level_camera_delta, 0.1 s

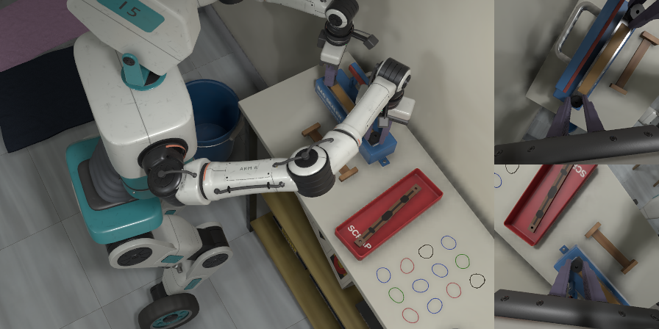R 310 1535 921, 0 100 0, -93 0 36, 25. L 209 1535 1103, 0 100 0, -34 0 -94, 25. Base. Camera 1620, -1 88 48, 100 1 0

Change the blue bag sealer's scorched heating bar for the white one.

R500501500500474500510 L500501500500474500510 B500500500
